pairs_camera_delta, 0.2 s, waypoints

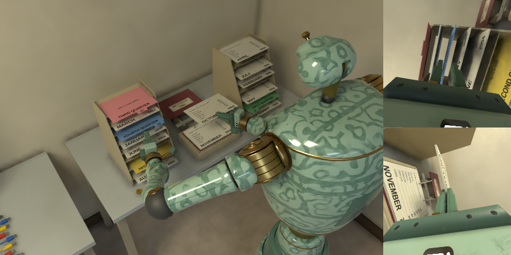R 123 -56 1585, -82 -28 50, -12 -77 -62, 3. L -184 38 1447, -27 -65 71, 7 72 69, 22. Base. Camera 2041, -6 -73 -69

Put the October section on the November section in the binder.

R: position x=-10 y=+27 z=+18 rotation rx=-0.4 ry=+0.3 rz=-0.2 grip=-3 | L: position x=+0 y=+0 z=+0 rotation rx=+0.0 ry=-0.1 rz=+0.0 | base forward=+0 left=+0 turn_left=+0.0
